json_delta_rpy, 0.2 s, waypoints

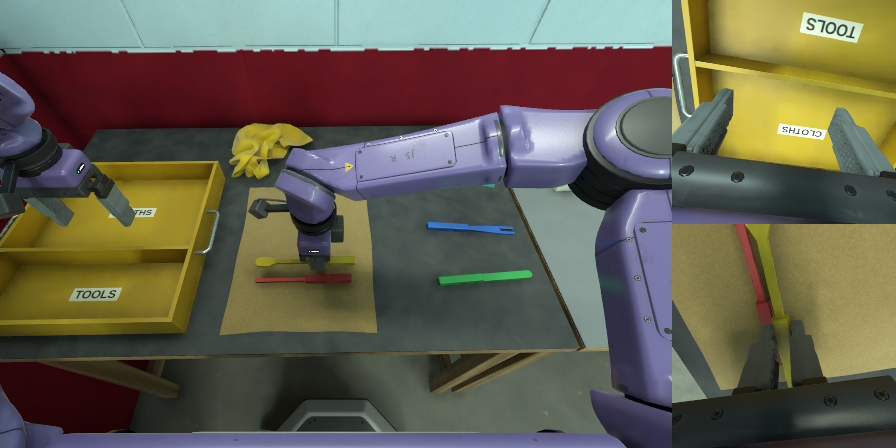R 409 33 56, 0 0 -100, 100 1 0, 17. L 432 398 158, 0 0 -100, 0 100 0, 94. Base. Head 0 54. Camera 123 0 568, 58 0 -81, 0 -100 0

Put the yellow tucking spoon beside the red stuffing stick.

{"right": {"position": {"x": -1.9, "y": 5.1, "z": -13.1}, "rotation": {"roll": 0.1, "pitch": 0.0, "yaw": 0.0}, "grip": 0.11}, "left": {"position": {"x": 0.0, "y": -0.1, "z": 0.0}}, "head": {"pan": -0.2, "tilt": -0.1}}
